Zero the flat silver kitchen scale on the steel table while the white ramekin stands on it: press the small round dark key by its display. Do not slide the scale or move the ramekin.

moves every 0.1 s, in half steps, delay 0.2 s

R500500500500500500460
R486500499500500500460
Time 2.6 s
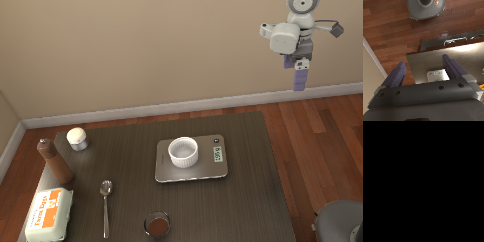C543 R556646434500600500501500400094e614528419

R461502497500502503460
R430506496501504506500
R403514494501506508500
R388524493500506510460
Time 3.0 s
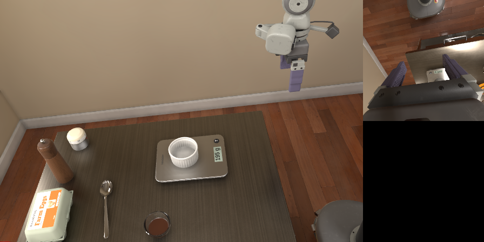C543 R551646434499600500500500400084e612529419

R384534492501506511460
R387544492501506511460
R391552493501506511460
R395560494500506513460
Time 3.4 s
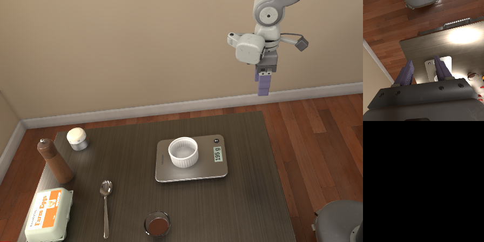C543 R531651432494600501496500400053e599536420

R400568495500506513478
R407576495500506513500
R414584496501508511500
R427586499501506511500
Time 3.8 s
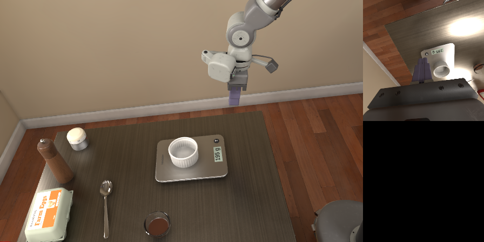C543 R512663431488599501492500400000e584547420

R443584498501506511500
R460574499501504511500
R476560499501504508500
R488538499
